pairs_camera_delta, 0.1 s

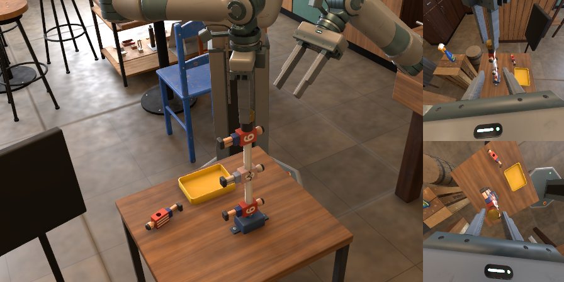R 82 -69 1104, 6 80 59, 21 -59 78, 48. L 192 -132 1170, -55 83 1, -63 -43 65, 54. Base. Camera 978, -6 -80 -59

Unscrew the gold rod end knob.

R: position x=+0 y=+0 z=+0 rotation rx=+0.1 ry=+0.1 rz=+0.1 | L: position x=+0 y=+0 z=+0 grip=-1 | base forward=+0 left=+0 turn_left=+0.0
